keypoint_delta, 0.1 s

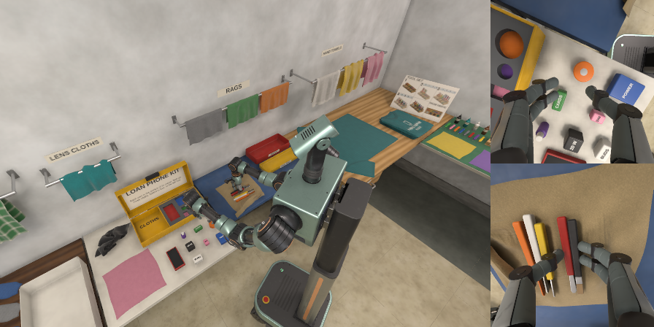R -90 1271 1093, 0 100 -1, -50 1 86, 21, tips 0 -21 145, 12 17 147, -12 18 146. L -268 1206 826, 13 98 18, 83 0 -56, 40, tips 0 29 146, 12 -28 147, -12 -28 147. Base. Camera 2072, -2 69 73, 100 3 0

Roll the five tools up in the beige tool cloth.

R500500500493500513508500487t500505499i500496499m500496499 L500500500496500502504500497t500500500i500500500m500500500 B500500500
